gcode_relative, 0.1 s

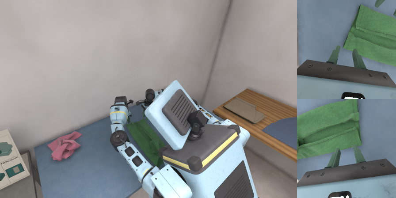R 623 -48 84, 1 18 -98, 99 -14 -2, 40. L 692 82 78, 6 -20 -98, -100 -1 -6, 39. Base. Camera -112 508 911, 64 -51 -57, -61 -79 2

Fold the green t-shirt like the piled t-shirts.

T1 G91 G1 X12.0 Y-2.1 Z-1.9 A0.1 B-0.1 C1.4 S39.9
T2 G91 G1 X1.2 Y-1.8 Z-1.9 A0.4 B0.8 C-0.8 S39.5
